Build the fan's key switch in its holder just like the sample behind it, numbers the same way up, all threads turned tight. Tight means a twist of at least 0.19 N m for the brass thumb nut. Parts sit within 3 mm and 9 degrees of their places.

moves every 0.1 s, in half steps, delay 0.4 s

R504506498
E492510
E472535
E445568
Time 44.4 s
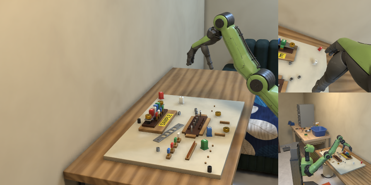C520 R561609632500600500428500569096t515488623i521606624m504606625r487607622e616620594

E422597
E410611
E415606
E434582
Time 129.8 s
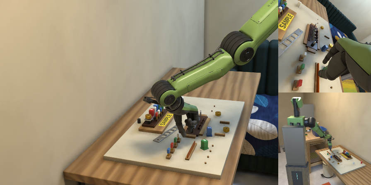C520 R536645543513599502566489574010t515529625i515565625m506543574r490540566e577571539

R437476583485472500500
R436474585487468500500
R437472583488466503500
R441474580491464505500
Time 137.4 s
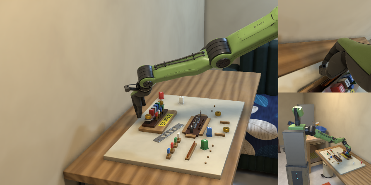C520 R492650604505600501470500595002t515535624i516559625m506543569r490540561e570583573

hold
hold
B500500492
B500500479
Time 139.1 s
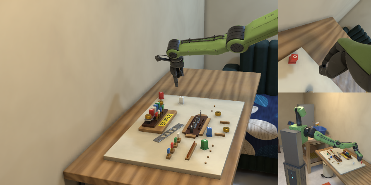C520 R542642674509600497515501599002t515535624i516559625m506543569r490540561e597580613

hold
hold
hold
R500502502
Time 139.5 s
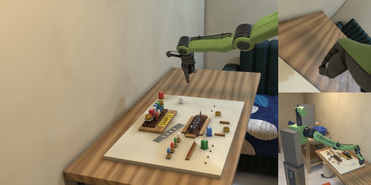C520 R555642685509600496523501597002t515535624i516559625m506543569r490540561e606580621

hold
hold
R496502494500498498500
R491502465501488492500
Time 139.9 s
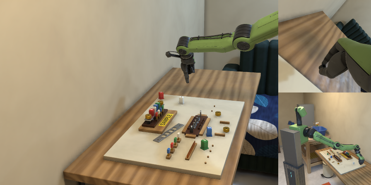C520 R554642684509600497522501597002t515535624i516559625m506543569r490540561e606580621

R489502427503478484500
R491502400503470482500
R494500392501466484500
R498500388501464490500
R500500390500464496500
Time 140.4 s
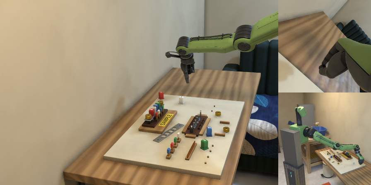C520 R554642681511599497519500598002t515535624i516559625m506543569r490540561e607582620

R502502390498462500500
R502500388496462504500
R502500392497464508500
R504500391495464512500
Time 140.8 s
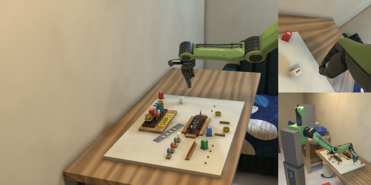C520 R553641659522598504495497600002t515535624i516559625m506543569r490540561e618594618

R506500393493464515500
R508502395489466515500
R510510399487470515500
R511518407485476515500
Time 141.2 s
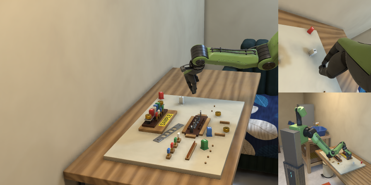C520 R555640637517598508468498595002t515535624i516559625m506543569r490540561e629601616

R505532439489484509500
R500540472492492503500
R497530490496498498500
hold
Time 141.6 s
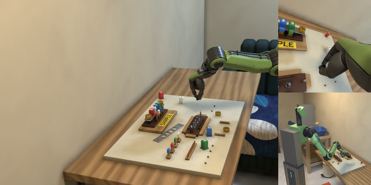C520 R557640615504600505445499584002t515535624i516559625m506543569r490540561e640607613

R500506496
hold
hold
hold
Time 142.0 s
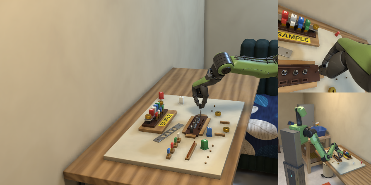C520 R558646608501600499439502579002t515535624i516559625m506543569r490540561e644610610

R500504496
hold
hold
hold
R502508498
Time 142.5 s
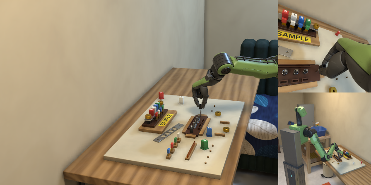C520 R558646608501600499439502579002t515535624i516559625m506543569r490540561e644610609

R502512498
R500512498500498500500
hold
R500508496
R500510496500498500500
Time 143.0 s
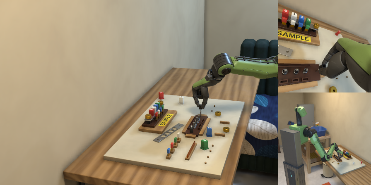C520 R559646607501600498439502579002t515535624i516559625m506543569r490540561e644610609

R500512496500496500500
R500512498
R500510498500498500500
R498506496
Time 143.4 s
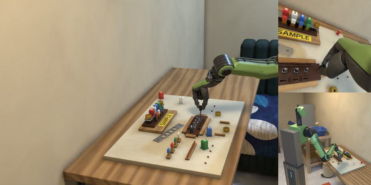C520 R559648608501600498438502579002t515535624i516559625m506543569r490540561e645610609

hold
hold
hold
hold
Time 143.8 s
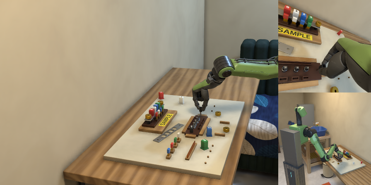C520 R559649608501600499437502577002t515535624i516559625m506543569r490540561e646610609

R500506496498502504500
R500510498498502506500
R502514498498498504500
R500518496500496502500
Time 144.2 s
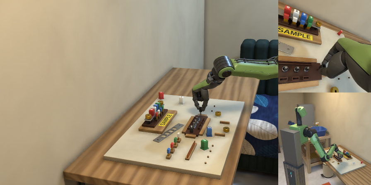C520 R559649608501600499437502577002t515535624i516559625m506543569r490540561e646610609

R500520496500494500500
R500520496500494500500
R500520496500494500500
R500518496
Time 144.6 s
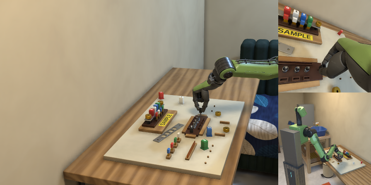C520 R559651608498600497436501577002t515535624i516559625m506543569r490540561e647610610

R500512496500498500500
R500508496
hold
hold
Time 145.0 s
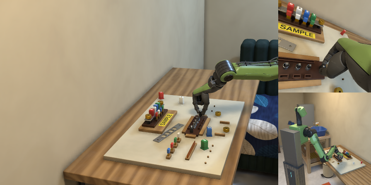C520 R559654608498600497433501574002t515535624i516559625m506543569r490540561e649610610

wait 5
Rt501503500i500498500
R500502496t500499500i500499500
Rt500498500i500501500
Rt500497500i500503500
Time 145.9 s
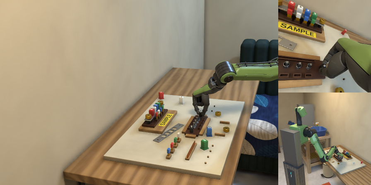C520 R559655608499600497433501574002t515535624i516559625m506543569r490540561e649610609

Rt500496500i500504500
hold
Rt500497500m500500502r500500502
Ri499502500r500500503
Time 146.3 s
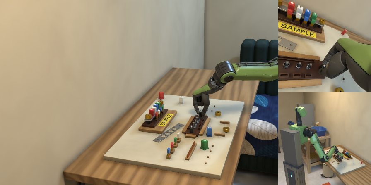C520 R559655608498600497433501574004t515533624i516560626m506543569r490540561e649610609

Rm500499503r500500504
Rm500500502
R500500496m500500502r500500502
R500494496m500501502
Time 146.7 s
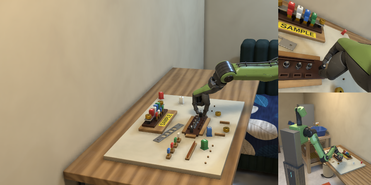C520 R559655608498600497433501574009t515529625i516564626m506543570r490540562e649610609

R500486496502500500500
R500478496504498502500
R500468496504498504500
R500458496506498504500
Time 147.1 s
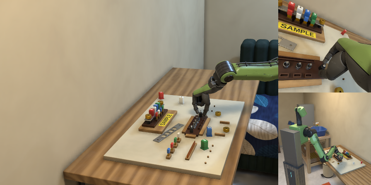C520 R559654608498600497433501574010t515529624i515565626m506543573r490540566e649610609

R500464494504500504500
R500484494502500502500
hold
hold
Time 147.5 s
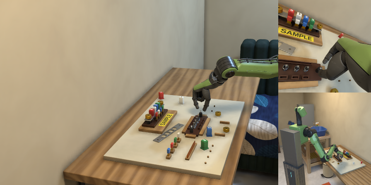C520 R559648608497600500432498573011t515529624i515565626m506544574r490540566e649609611

B500500501
B500500507
B500500518
B500500532
R498504494 B500500545
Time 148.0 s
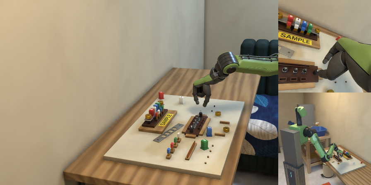C520 R559644607496600501432496573011t515529624i515565626m506544574r490540566e648608613

B500500555
B500500564
R498504496 B500500570
B500500575
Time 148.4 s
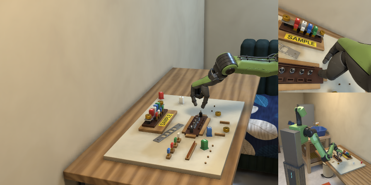C520 R555644602496600501428496570011t515529624i515565626m506544574r490540566e644608611

B500500576
B500500575
B500500573
B500500567
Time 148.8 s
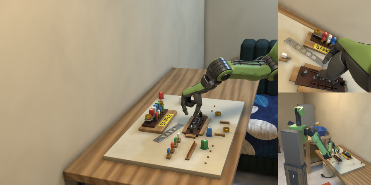C520 R543644578496600500417496555011t515529624i515565626m506544574r490540566e628608604

B500500560
B500500550
B500500540
B500500527
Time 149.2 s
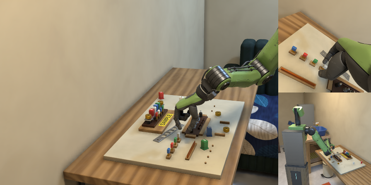C520 R534644546496600499407496535011t515529624i515565626m506544574r490540566e612608590

R503504499 B500500514
hold
hold
hold
